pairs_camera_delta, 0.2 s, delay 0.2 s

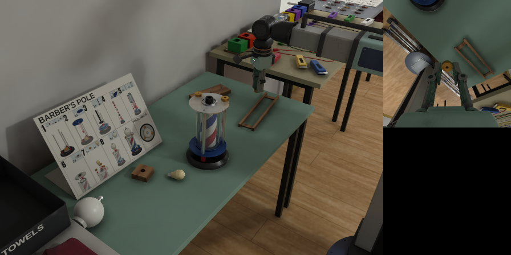R 249 -155 1394, 0 82 57, -28 -55 79, 25. Base. Camera 893, 0 -83 -56

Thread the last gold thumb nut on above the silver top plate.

position x=-76 y=-3 z=-83 rotation rx=-0.3 ry=-17.4 rz=-11.9 grip=-12 | base forward=+0 left=+0 turn_left=+0.0
